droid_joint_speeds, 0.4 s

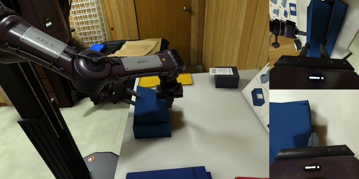R joints 52 7 -67 49 -65 -25 24, 528 16 869, 1 25 -97, 100 0 1, 0. L joints -13 13 -64 102 64 -27 -86, 376 18 915, 82 0 -57, -57 -1 -82, 39. Torso joints 884. Base. Camera 486 -655 1405, -13 83 -54, 99 6 -15

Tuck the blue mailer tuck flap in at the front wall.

[0.00, 0.01, 0.00, 0.01, 0.00, 0.00, 0.01, 1.00, 0.00, -0.06, 0.10, 0.21, 0.06, -0.62, -0.30, 0.66, -0.001, 0.000, 0.000, 0.000]
